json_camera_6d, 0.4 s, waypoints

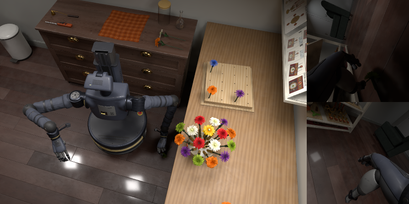R -590 334 1557, 1 54 84, 41 77 -49, 96, tips 15 -12 123, 21 106 124, 4 106 125, -13 107 122, -28 104 102. L 88 449 2074, 31 83 46, 58 -55 60, 42, tips 15 -18 124, 24 -75 125, 7 -75 125, -10 -40 66, -21 -39 59. Base. Camera 2076, -1 -54 -84
{"right": {"position": [-0.590, 0.334, 1.557], "rotation": [0.914, -0.346, 0.214, 0.407, 0.770, -0.491], "gripper": 0.096, "thumb": [0.015, -0.012, 0.123], "index": [0.021, 0.106, 0.124], "middle": [0.004, 0.106, 0.125], "ring": [-0.013, 0.107, 0.122], "little": [-0.028, 0.104, 0.102]}, "left": {"position": [0.088, 0.449, 2.074], "rotation": [-0.751, -0.084, 0.655, 0.584, -0.548, 0.599], "gripper": 0.042, "thumb": [0.015, -0.018, 0.124], "index": [0.024, -0.075, 0.125], "middle": [0.007, -0.075, 0.125], "ring": [-0.010, -0.040, 0.066], "little": [-0.021, -0.039, 0.059]}, "base": [0.000, 0.000, 0.000]}

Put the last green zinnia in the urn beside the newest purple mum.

{"right": {"position": [-0.590, 0.334, 1.557], "rotation": [0.913, -0.346, 0.215, 0.407, 0.771, -0.489], "gripper": 0.096, "thumb": [0.015, -0.012, 0.123], "index": [0.021, 0.106, 0.124], "middle": [0.004, 0.106, 0.125], "ring": [-0.013, 0.107, 0.122], "little": [-0.028, 0.104, 0.102]}, "left": {"position": [0.115, 0.445, 2.064], "rotation": [-0.946, 0.006, 0.325, 0.244, -0.647, 0.722], "gripper": 0.029, "thumb": [0.015, -0.025, 0.124], "index": [0.024, -0.069, 0.125], "middle": [0.007, -0.068, 0.125], "ring": [-0.010, -0.040, 0.066], "little": [-0.020, -0.039, 0.059]}, "base": [0.000, 0.000, 0.000]}
